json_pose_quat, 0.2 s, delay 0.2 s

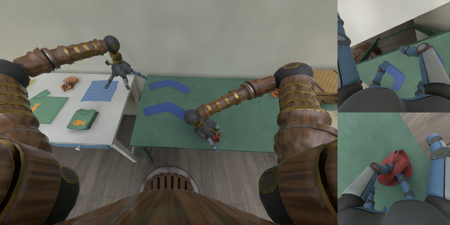R 414 -285 842, 4 -61 -79, -7 79 -61, 10, tips 0 -13 179, 116 0 177, 0 17 179, -116 0 177. L 747 312 964, 0 0 -100, 94 35 0, 51, tips 0 35 179, 146 0 157, 0 -35 179, -146 0 158. Base. Head 0 56. Camera 108 1 1547, 55 0 -83, 1 -100 0
{"right": {"position": [0.414, -0.285, 0.842], "rotation": [0.010, -0.040, 0.946, -0.323], "gripper": 0.010, "thumb": [0.000, -0.013, 0.179], "index": [0.116, 0.000, 0.177], "middle": [0.000, 0.017, 0.179], "ring": [-0.116, 0.000, 0.177]}, "left": {"position": [0.747, 0.312, 0.964], "rotation": [0.000, -0.571, -0.821, -0.001], "gripper": 0.051, "thumb": [0.000, 0.035, 0.179], "index": [0.146, 0.000, 0.157], "middle": [0.000, -0.035, 0.179], "ring": [-0.146, 0.000, 0.158]}, "base": [0.000, 0.000, 0.000], "head": [0.005, 0.979]}

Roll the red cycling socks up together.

{"right": {"position": [0.412, -0.284, 0.843], "rotation": [0.013, -0.043, 0.966, -0.254], "gripper": 0.029, "thumb": [0.000, -0.028, 0.179], "index": [0.139, 0.000, 0.163], "middle": [0.000, 0.027, 0.179], "ring": [-0.140, 0.000, 0.162]}, "left": {"position": [0.747, 0.312, 0.965], "thumb": [0.000, 0.036, 0.179], "index": [0.146, 0.000, 0.158], "middle": [0.000, -0.035, 0.178]}}
